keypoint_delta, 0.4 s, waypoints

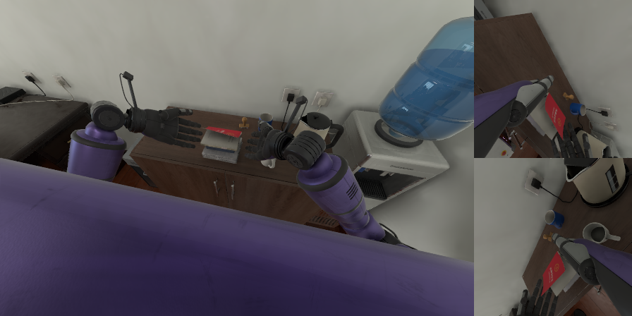R -16 465 518, -88 7 48, 33 80 50, 54, tips 98 182 130, 47 255 166, 8 269 179, -31 254 170, -69 215 149. L -147 471 547, 99 15 6, 16 -78 -60, 52, tips 97 -182 130, 47 -251 169, 8 -269 178, -31 -253 170, -70 -215 149. Camera 683, 0 80 60, 100 0 0

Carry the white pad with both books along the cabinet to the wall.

R470524506498495499501502503t500500500i500500500m500500501r500500500 L529524492500495499499502504t500500500i500500500m500500500r500500500l500500500
